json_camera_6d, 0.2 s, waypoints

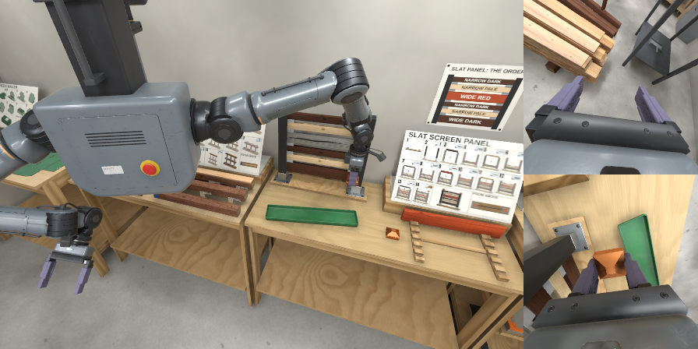R 380 19 1108, 3 81 58, -34 55 -76, 46. L -597 333 790, -17 94 -29, -98 -19 -5, 94. Base. Camera 840, -4 -81 -58
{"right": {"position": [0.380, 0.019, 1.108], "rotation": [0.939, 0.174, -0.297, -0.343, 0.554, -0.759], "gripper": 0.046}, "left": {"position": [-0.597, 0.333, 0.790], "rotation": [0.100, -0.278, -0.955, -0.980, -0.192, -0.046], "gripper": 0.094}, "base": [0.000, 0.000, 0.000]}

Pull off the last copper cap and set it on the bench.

{"right": {"position": [0.410, 0.059, 1.116], "rotation": [0.939, 0.171, -0.300, -0.343, 0.558, -0.755], "gripper": 0.037}, "left": {"position": [-0.597, 0.333, 0.790], "rotation": [0.100, -0.279, -0.955, -0.980, -0.192, -0.046], "gripper": 0.094}, "base": [0.000, 0.000, 0.000]}
